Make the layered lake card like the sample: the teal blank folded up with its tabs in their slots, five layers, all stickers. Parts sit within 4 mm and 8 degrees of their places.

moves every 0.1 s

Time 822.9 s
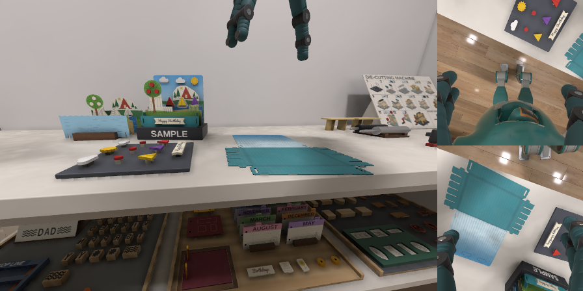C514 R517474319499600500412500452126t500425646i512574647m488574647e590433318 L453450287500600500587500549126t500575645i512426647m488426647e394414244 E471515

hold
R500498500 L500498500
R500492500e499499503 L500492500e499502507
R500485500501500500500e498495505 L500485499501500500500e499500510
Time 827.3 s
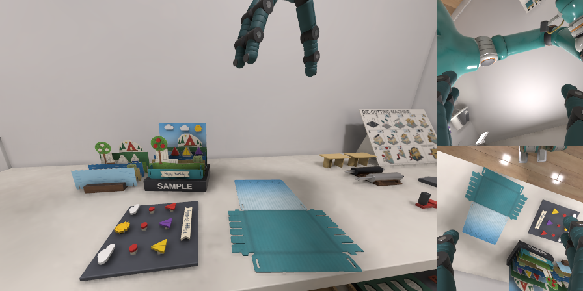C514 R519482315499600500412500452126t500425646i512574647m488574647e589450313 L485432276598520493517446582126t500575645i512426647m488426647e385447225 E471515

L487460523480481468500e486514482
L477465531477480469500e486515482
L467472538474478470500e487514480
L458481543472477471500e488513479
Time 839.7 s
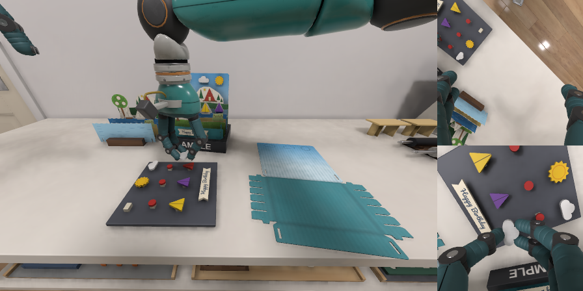C530 R478544324500600500409500540011t500485645i512514647m488512646e549479308 L421494296500600500423500436126t500575645i512426647m488426647e374447238 E485530

R547500528500528500500
R547500528500528500500e538496500
R546499528500528500500
R546500528500528499500
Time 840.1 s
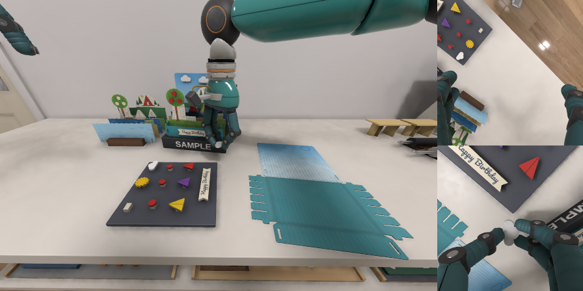C530 R498544337499600500434500575011t500485645i512514647m488512646e566478308 L421494296500600500423500436126t500575645i512426647m488426647e374447238 E485530

R547501528500528499500
R547500528500528500500
R547500529500528500500
R546502528500528500500
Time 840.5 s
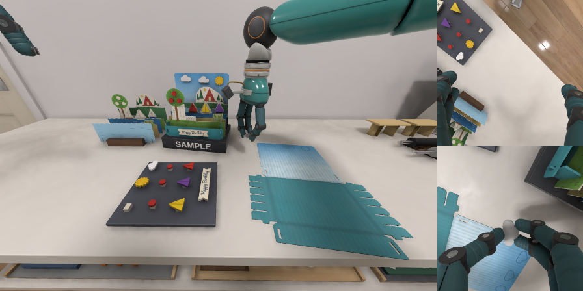C530 R519545349500600499471500596011t500485645i512514647m488512646e578478306 L421494296500600500423500436126t500575645i512426647m488426647e374448238 E485530

R545504528501527500500e518497495
R544508527501526499500e514498496
R536512522500523499500
R527515516500518500500 L500500500
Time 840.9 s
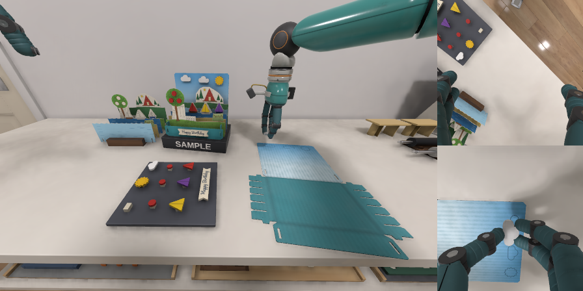C530 R536549360500600499508501600011t500485645i512514647m488512646e584478304 L421494296500600499423500436126t500575645i512426647m488426647e374448238 E485530

R514509510501510500500
hold
R500500499500500500500
R500500499
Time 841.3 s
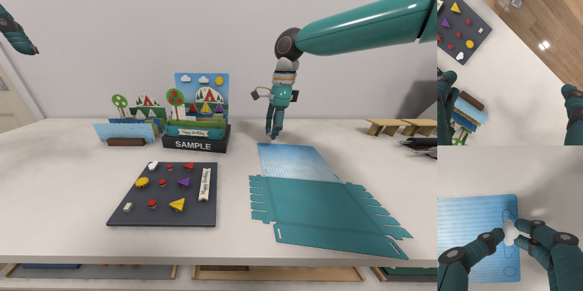C530 R539550361500600500514500599011t500485645i512514647m488512646e585479304 L421494296500600500423500436126t500575645i512426647m488426647e374447238 E485530

R499502500m500494498
R497510499
R497517497500499500500
R498517498
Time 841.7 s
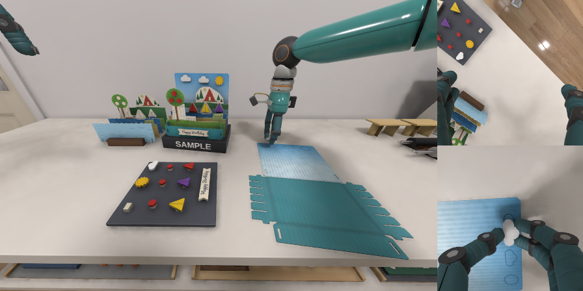C530 R538555360500600500513500599011t500485645i512514647m488512646e584481303 L421494296500600499423500436126t500575645i512426647m488426647e374447238 E485530

R499511499t500507498i500494498m500496499
R499506500t500502500i500498500m500499500
Rt500499500i500501500m500501500
R500500500t500498500i500502500m500502500
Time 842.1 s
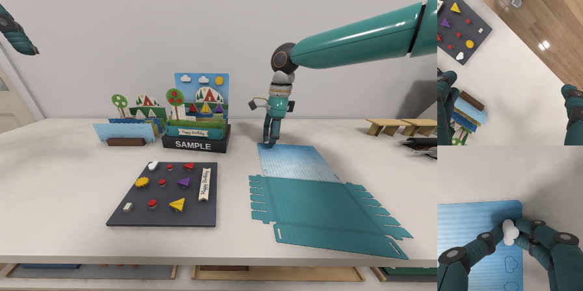C530 R537558360500600500513500599014t500483646i512515647m488513647e583483303 L421494296500600500423500436126t500575645i512426647m488426647e374447238 E485530

Rt500497499i500503499m500503499
Rt500496500i500504500m500504500
Rt500497500i500504500m500504500
Rm500504500
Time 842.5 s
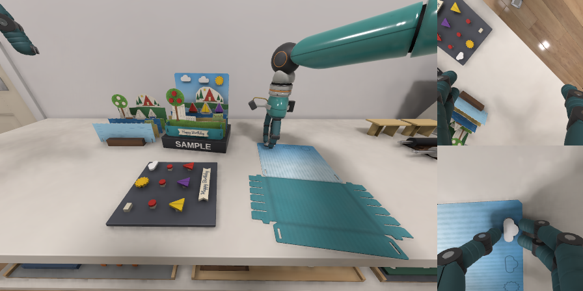C530 R537558360500600500513500599021t500480646i512519647m488517647e583483303 L421494296500600499423500436126t500575645i512426647m488426647e374447238 E485530

R500499500i500501500
R500494500
R500489500
R500492500
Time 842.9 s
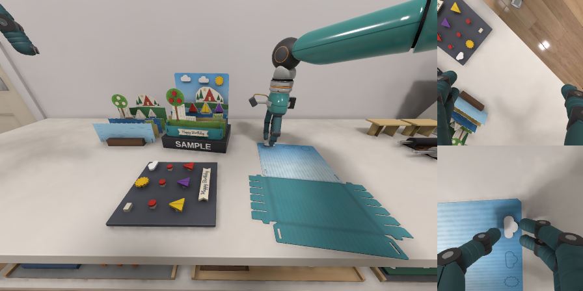C530 R537555360500600500513500599023t500480646i512520647m488519646e584482303 L421494296500600500423500436126t500575645i512426647m488426647e374447238 E485530

hold
hold
hold
R501501510
R501503519
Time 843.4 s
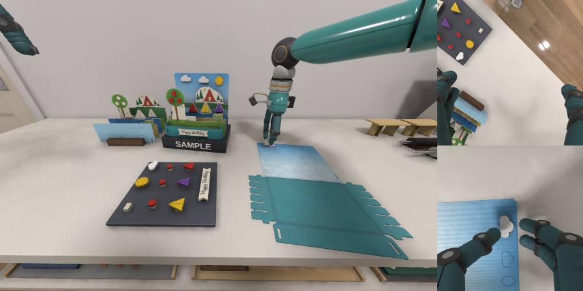C530 R538555363500600500513500599023t500480646i512520647m488519646e583482304 L421494296500600500423500436126t500575645i512426647m488426647e374447238 E485530

R500505514
R500506505
R501506500
R501505500
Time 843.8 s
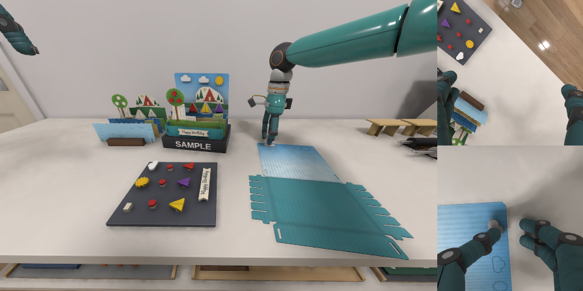C530 R538557366500600500513500599023t500480645i512520647m488519646e579483305 L421494296500600500423500436126t500575645i512426647m488426647e374447238 E485530

R500504500
R501503500
R501500500
R501495500
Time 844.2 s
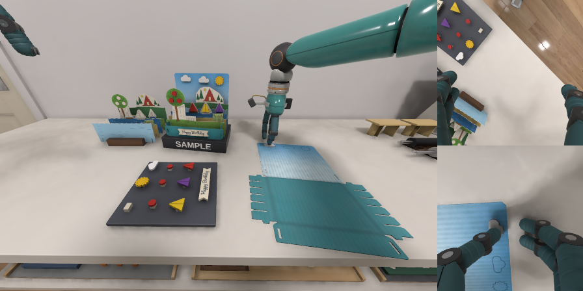C530 R538557366500600499513501599023t500480645i512520647m488519646e579483305 L421494296500600499423500436126t500575645i512426647m488426647e374448238 E485530

R501487500
R500481500
R499487500
hold
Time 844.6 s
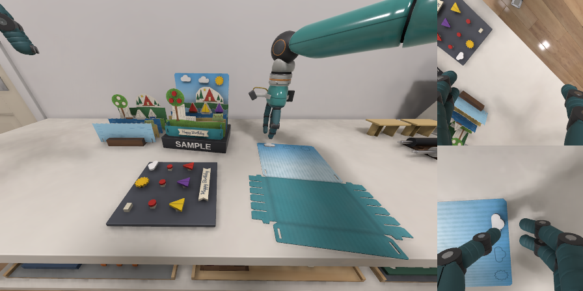C530 R538551366500600500513500599023t500479646i512520647m488519646e580481305 L421494296500600500423500436126t500575645i512426647m488426647e374447238 E485530

hold
hold
R490494485500491500500t500498500i500501499m500502500e508493499
R480489470500482500500
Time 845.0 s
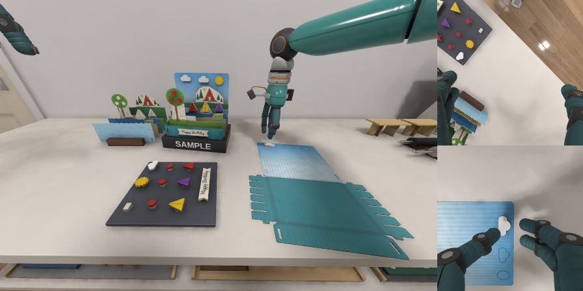C530 R535549361500600500503500600024t500479646i512520647m488520646e581479305 L421494296500600499423500436126t500575645i512426647m488426647e374447238 E485530

R474487461500477500500
R471488457500475500500i500501500
R467489459500474500500
R463490461499474500500
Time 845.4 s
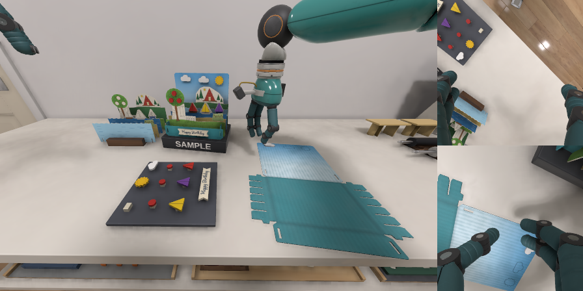C530 R521544344500600501466499594026t500478646i512521646m488521647e585477304 L421494296500600499423500436126t500575645i512426647m488426647e374447238 E485530

R458493465499474500500
R455495469499474500500e474498508
R452497473499473500500
R450499478499473500500
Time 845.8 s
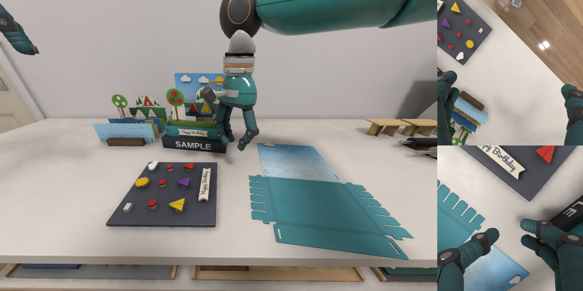C530 R501542330500600500432500573026t500478646i512521646m488521647e575477307 L421494296500600500423500436126t500575645i512426647m488426647e374447238 E485530

R448501482499474500500
R447500487500474500500
R446500493500474500500
R445500497500474500500
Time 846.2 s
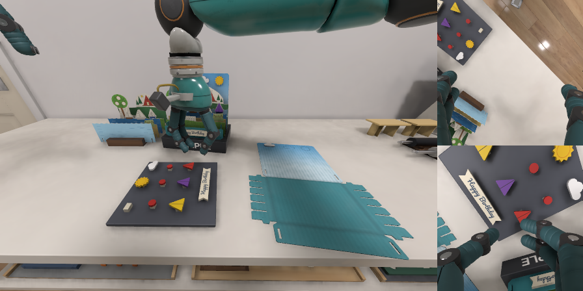C530 R478542325501600500409501541026t500478646i512521646m488521647e553478309 L421494296500600499423500436126t500575645i512426647m488426647e374447238 E485530

R446500502500474501500e445495494
R447500506500474501500
R454499507500478501500
R463499505500482501500
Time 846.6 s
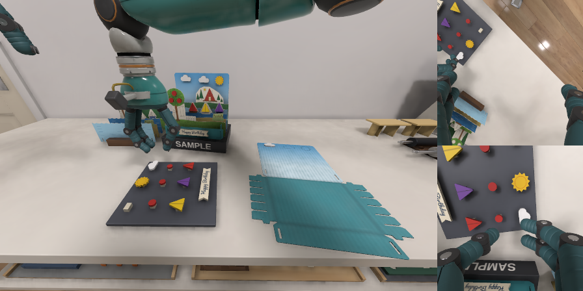C530 R456542327500600499400500506026t500478646i512521646m488521647e529477304 L421494296500600499423500436126t500575645i512426647m488426647e374447238 E485530

R479500503501490501500
hold
hold
R501500501500500500500
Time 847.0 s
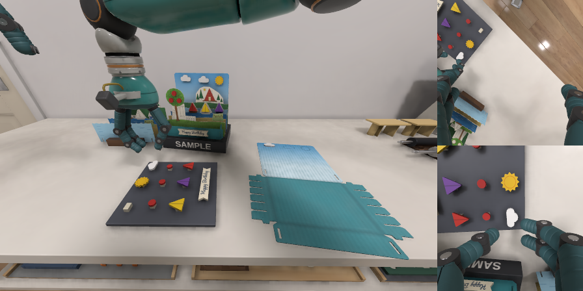C530 R453542328500600500400500500026t500478646i512521646m488521647e523476301 L421494296500600499423500436126t500575645i512426647m488426647e374447238 E485530

hold
hold
R499510500
R499521500
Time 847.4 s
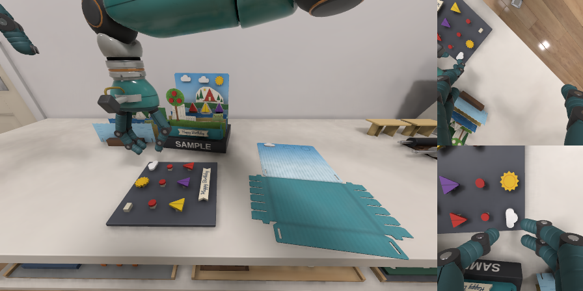C530 R453545328500600500400500500026t500478646i512521646m488521647e522477301 L421494296500600500423500436126t500575645i512426647m488426647e374447238 E485530

R499527499
R499525499
R500520500
R500514500
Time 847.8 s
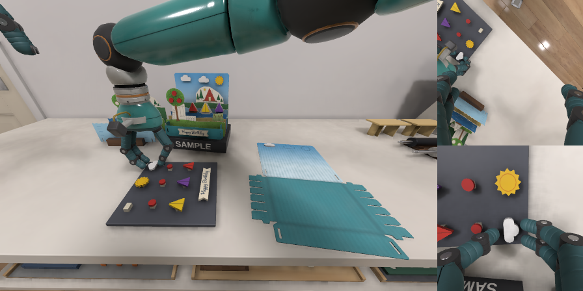C530 R452555328500600500400500500026t500478646i512521646m488521647e520483299 L421494296500600499423500436126t500575645i512426647m488426647e374447238 E485530

R500507500
hold
hold
Rt500505500i500496500m500496500
Rm500495500
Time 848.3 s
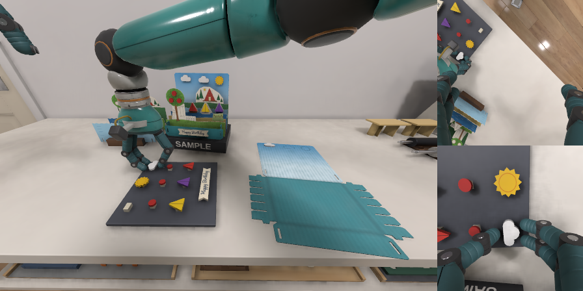C530 R452556327500600500400500500023t500480646i512519646m488520647e520484299 L421494296500600500423500436126t500575645i512426647m488426647e374447238 E485530

Rt500505500i500496500m500495500
Rt500505500i500496500m500495500
Rt500505500i500496500m500495500
Rt500505500i500495500m500495500
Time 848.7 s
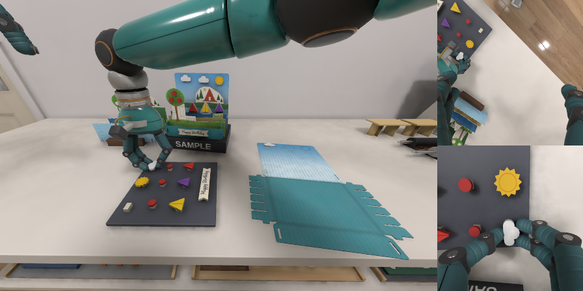C530 R452556327500600500400500500013t500484646i512516647m488514647e520484299 L421494296500600499423500436126t500575645i512426647m488426647e374447238 E485530

Rt500500499i500501500m500495500
Rt500503498i500498499m500499499
Rt500507497i500496498m500497498
Rt500510497i500493498m500495498
Rt500508498i500495499m500496499
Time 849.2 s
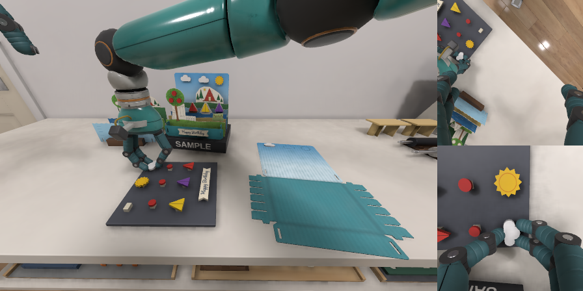C530 R452556327500600500400500500011t500486645i512516647m488513647e520484299 L421494296500600499423500436126t500575645i512426647m488426647e374447238 E485530

Rt500506498
R500499500i500494498m500495498
R500497500
R500494500
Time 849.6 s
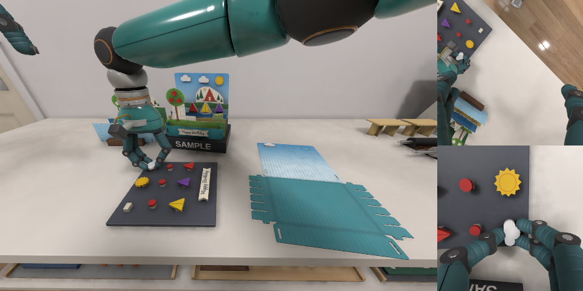C530 R452555327500600500400500500011t500486646i512516647m488513647e520484299 L421494296500600499423500436126t500575645i512426647m488426647e374447238 E485530

R500488500500501500500
R500483500
R500479500
R500477500
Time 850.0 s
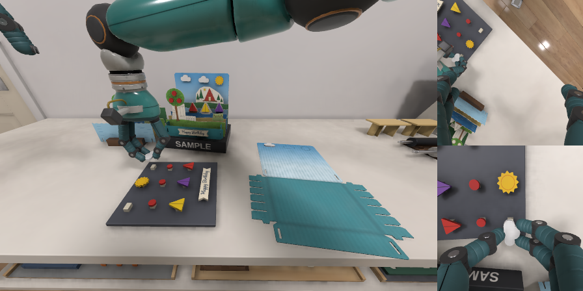C530 R452547328500600500400500501011t500486646i512515647m488513647e521480300 L421494296500600499423500436126t500575645i512426647m488426647e374447238 E485530

R500485500e502488503
R500495500e500494501
hold
hold
hold
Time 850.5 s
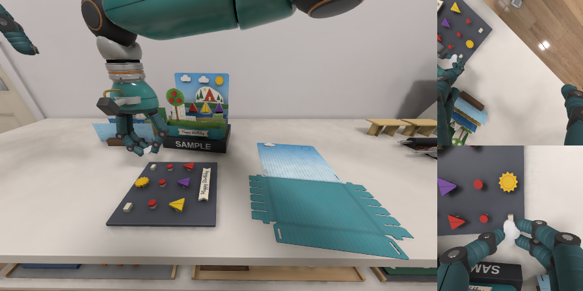C530 R452545328500600500400500501011t500486646i512515647m488513647e522477301 L421494296500600499423500436126t500575645i512426647m488426647e374447238 E485530

hold
R517495504500507500500
R534489510500516500500
R545484514500521500500t500507498i500494498m500495498
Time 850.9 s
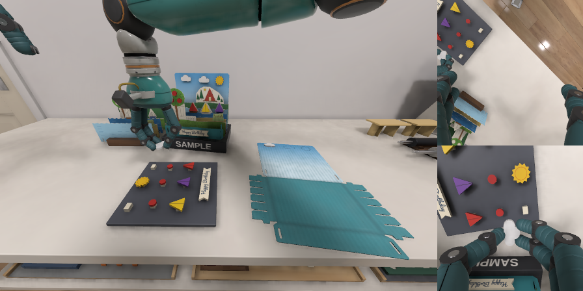C530 R462541330500600500401500517011t500486646i512515647m488513646e530477304 L421494296500600500423500436126t500575645i512426647m488426647e374447238 E485530

R547483514500522500500
R549484514500523500500e547490511
R549485514499523500500t500507497
R549488514499523499500
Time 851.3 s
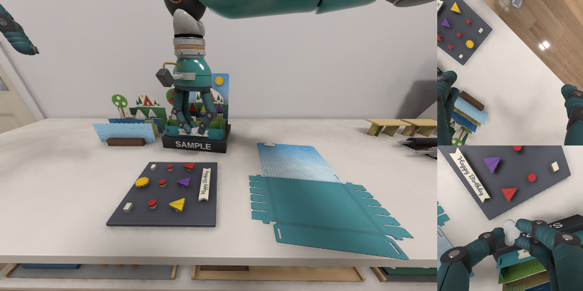C530 R483534337499600500413499549011t500486646i512515647m488513646e551473309 L421494296500600500423500436126t500575645i512426647m488426647e374447238 E485530

R550492514500523499500
R551494515500523500500
R551497515500523500500
R550501515500523500500e538496494
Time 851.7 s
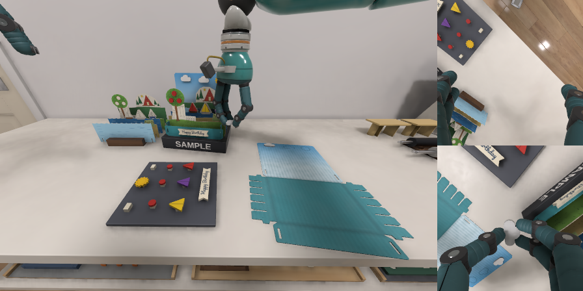C530 R505532343500600500436500576011t500486646i512516647m488513646e570472308 L421494296500600500423500436126t500575645i512426647m488426647e374447238 E485530

R549506515500523500500e535497493
R550510515499523499500
R549515514499523499500
R547518514500523500500
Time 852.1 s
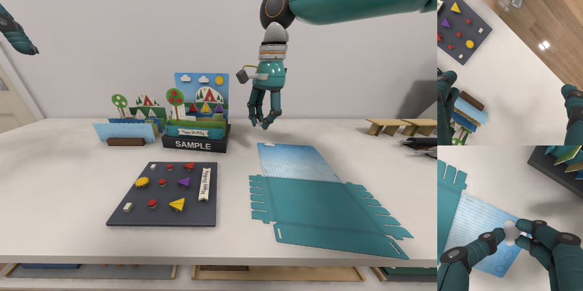C530 R527537350500600499466501594011t500486646i512516647m488513646e584472305 L421494296500600500423500436126t500575645i512426647m488426647e374447238 E485530

R546522514501523500500
R545523514501523500500
R544523513500523500500
R538520511500520500500
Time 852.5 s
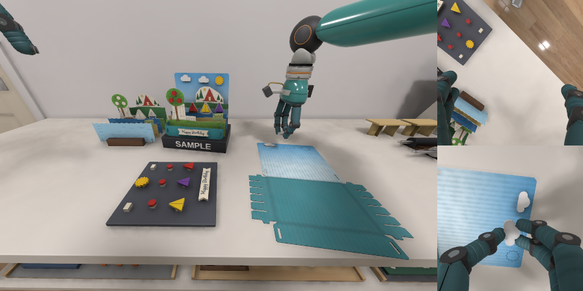C530 R547548356500600500500500600011t500486646i512516647m488513646e594476300 L421494296500600500423500436126t500575645i512426647m488426647e374447238 E485530

R530516509500515500500e509502495
R517509505500508499500
hold
hold
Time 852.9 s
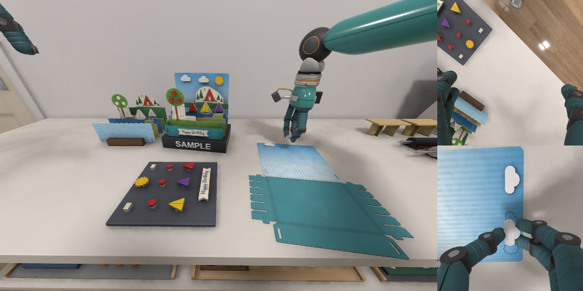C530 R553551358500600500511500599011t500486646i512516647m488513646e596477299 L421494296500600500423500436126t500575645i512426647m488426647e374447238 E485530

hold
R500500500
R500505501
R500513501501501501500
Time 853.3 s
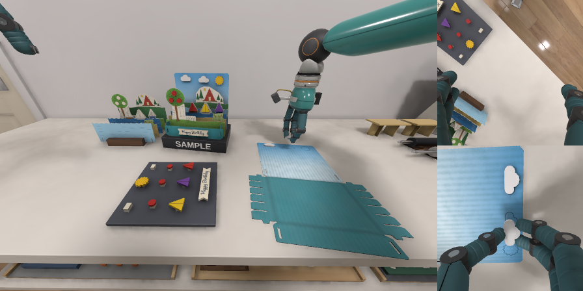C530 R553552358500600500511500599011t500486646i512516647m488513646e596477299 L421494296500600500423500436126t500575645i512426647m488426647e374447238 E485530

R500517500
R501514500
R500508500t500503499i500496499m500497499
R500504500t500501500i500499500m500499500
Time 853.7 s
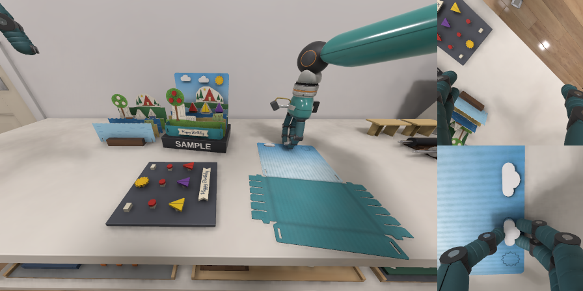C530 R553557358499600500511500599012t500485646i512516647m488513646e596480299 L421494296500600499423500436126t500575645i512426647m488426647e374447238 E485530

Rt500499500i500502500m500502500
Rt500497500i500503500m500503500
Rt500496500i500504500m500504500
Rt500496500i500504500m500504500
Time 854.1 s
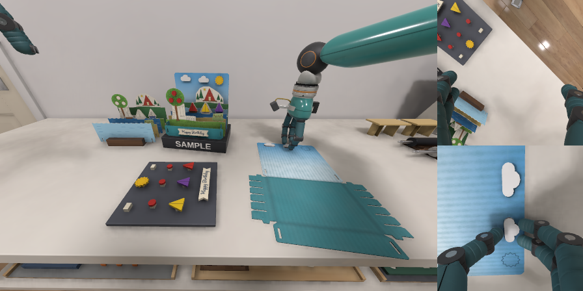C530 R553558358499600500511500599019t500482646i512519647m488517647e596480299 L421494296500600500423500436126t500575645i512426647m488426647e374447238 E485530

Rt500497500i500501500
Rm500502500
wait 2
R500496500
R500491500
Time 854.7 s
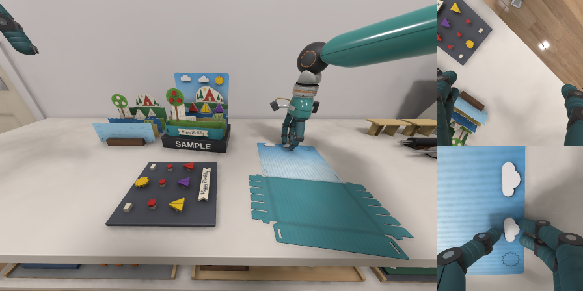C530 R553557358500600500511500599022t500480646i512520647m488519647e596480298 L421494296500600499423500436126t500575645i512426647m488426647e374447238 E485530

R500490500
hold
hold
hold
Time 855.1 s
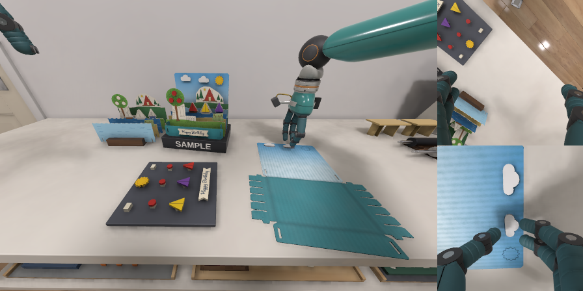C530 R553554358500600500511500599023t500480646i512520647m488519647e596479298 L421494296500600499423500436126t500575645i512426647m488426647e374447238 E485530

R500501511
R501502520
R500504516
R500506505
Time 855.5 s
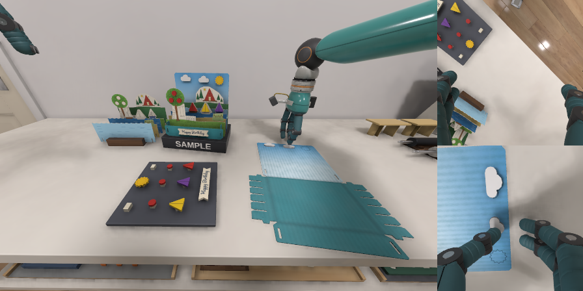C530 R553555363499600500512500599023t500480646i512520647m488519647e591480301 L421494296500600499423500436126t500575645i512426647m488426647e374447238 E485530

R500506500
R501505500
R501504500
R500503500
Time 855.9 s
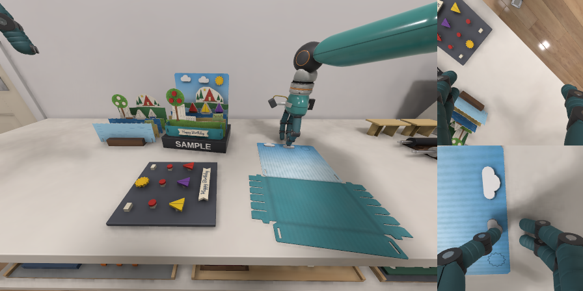C530 R553557364499600500511500599022t500480646i512520647m488519647e591481301 L421494296500600500423500436126t500575645i512426647m488426647e374447238 E485530

R500500500t500499500
R501495500
R501487500
R500481500
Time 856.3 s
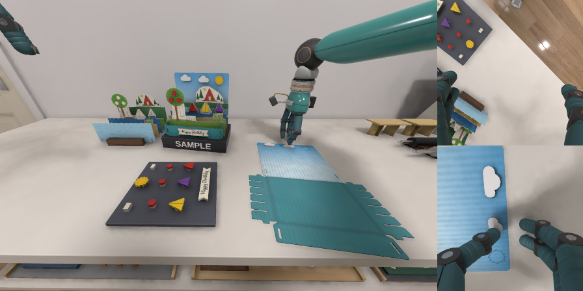C530 R553554363500600500511500599023t500479646i512520647m488519647e592480301 L421494296500600499423500436126t500575645i512426647m488426647e374447238 E485530

R499487500
hold
hold
hold
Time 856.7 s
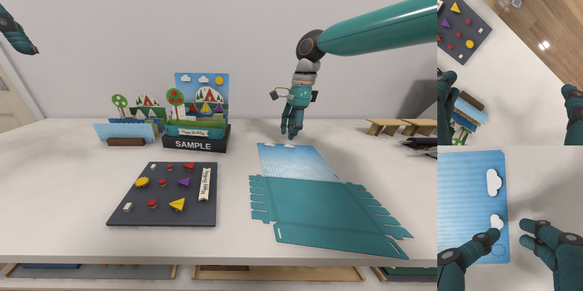C530 R553551364500600500511500599023t500479646i512520647m488519647e592478301 L421494296500600499423500436126t500575645i512426647m488426647e374447238 E485530

R487493493500492500500t500497500i500504500m500504500
R472486485500484500500t500494500i500506500m500507500
R463483481500479500500e494490504
R460483480500477500500
